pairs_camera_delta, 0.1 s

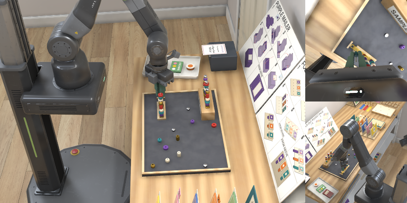R 30 -31 1886, 6 77 64, 70 42 -57, 12. Camera 1244, -6 -77 -64

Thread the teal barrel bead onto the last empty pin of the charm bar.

position x=+1 y=+16 z=+14 rotation rx=+0.0 ry=+0.1 rz=-0.1 grip=-12
